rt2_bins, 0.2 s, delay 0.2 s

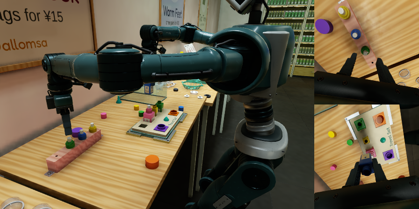R 412 53 1047, 0 1 -100, -100 3 0, 30. L 505 425 967, -1 1 -100, -84 55 2, 50. Base. Camera -37 808 1283, 44 -82 -36, -88 -48 1

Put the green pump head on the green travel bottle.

0 122 151 104 127 128 136 200 128 128 124 128 128 128 138 128 128 128
